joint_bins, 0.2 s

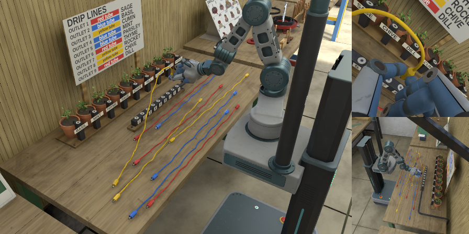R joints 74 -87 16 144 14 -42 108, 572 -122 151, 89 1 -45, -1 -100 -5, 4, tips 0 -22 159, -18 0 123, 0 0 148, 22 0 95. Torso joints 551. Base. Camera -228 1054 916, 46 -68 -58, -83 -55 -1

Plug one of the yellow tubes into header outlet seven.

128 128 128 128 128 128 129 0 128 128 128 128 128 128 128 128 128 128 128 128 128 128 128 128
